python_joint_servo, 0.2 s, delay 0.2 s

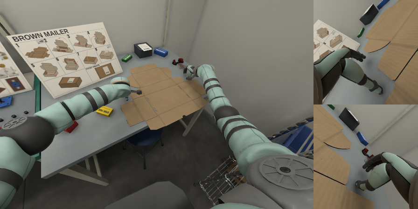R joints 50 41 10 48 54 -48 -5, 709 -509 820, 34 -4 -94, 93 -10 34, 37, tips 12 16 104, 18 65 105, 4 65 105. L joints 86 13 -73 57 49 -69 91, 667 -72 819, 20 -2 -98, -97 11 -20, 81, tips 14 8 104, 18 -89 104, 3 -90 105. Torso joints 184. Base. Head -22 40. Camera 172 -32 1297, 57 -29 -77, -37 -93 7
right.servo_j([0.878, 0.708, 0.183, 0.838, 0.950, -0.846, -0.095])
right.gripper.move(0.037)
right.move_thumb(0.012, 0.016, 0.104)
right.move_index(0.018, 0.065, 0.105)
right.move_middle(0.004, 0.065, 0.105)
left.servo_j([1.508, 0.222, -1.281, 0.995, 0.855, -1.199, 1.583])
left.gripper.move(0.081)
left.move_thumb(0.014, 0.008, 0.104)
left.move_index(0.018, -0.089, 0.104)
left.move_middle(0.003, -0.090, 0.105)
torso.move(0.184)
base.move(0.000, 0.000, 0.000)
head.move(-0.384, 0.697)

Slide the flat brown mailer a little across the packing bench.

right.servo_j([0.834, 0.710, 0.192, 0.893, 0.955, -0.858, -0.076])
right.gripper.move(0.042)
right.move_thumb(0.013, 0.011, 0.105)
left.servo_j([1.491, 0.233, -1.284, 1.061, 0.831, -1.246, 1.637])
left.move_thumb(0.012, 0.013, 0.103)
left.move_middle(0.003, -0.089, 0.105)
torso.move(0.183)
